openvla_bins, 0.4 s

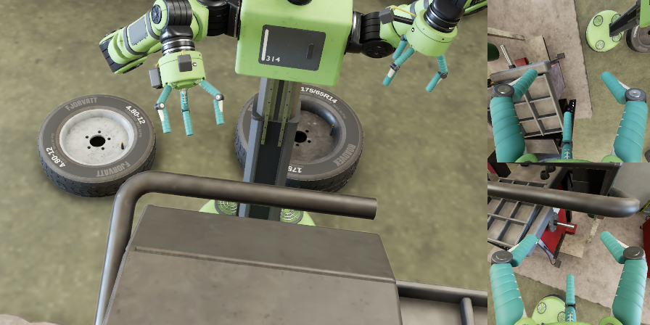R -96 -59 1346, 18 98 -8, -76 9 -64, 102. L 327 -174 1460, -31 64 70, -15 -76 63, 102. Camera 2590, 8 -61 -79

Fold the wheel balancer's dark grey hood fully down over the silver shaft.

157 136 82 120 153 168 255 128 128 128 128 128 128 255
